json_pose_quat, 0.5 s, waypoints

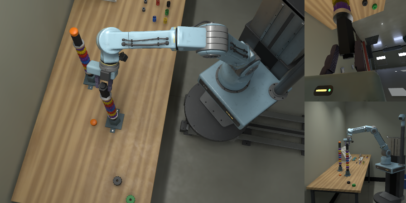R 614 -178 1137, 39 33 -86, -59 81 5, 36. Base. Camera 760 268 2211, -21 -27 -94, -80 60 1
{"arm": {"position": [0.614, -0.178, 1.137], "rotation": [0.242, -0.291, 0.920, 0.102], "gripper": 0.036}, "base": [0.000, 0.000, 0.000]}

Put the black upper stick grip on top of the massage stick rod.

{"arm": {"position": [0.621, -0.173, 1.136], "rotation": [0.258, -0.060, 0.963, 0.045], "gripper": 0.022}}
